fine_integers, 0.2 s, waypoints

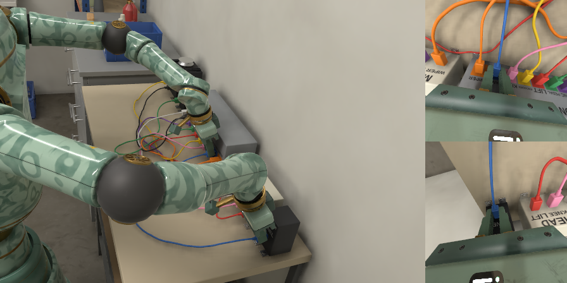R 612 -344 53, 37 0 -93, -1 100 0, 14. L 613 -2 53, 33 0 -94, -1 100 0, 14. Base. Camera 211 -870 705, 36 76 -54, 93 -35 12
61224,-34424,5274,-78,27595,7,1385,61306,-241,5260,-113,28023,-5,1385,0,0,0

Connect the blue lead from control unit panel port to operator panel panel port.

61578,-34432,5309,-94,27531,-22,38,61565,-219,5401,-127,27962,-33,0,107,-10,8
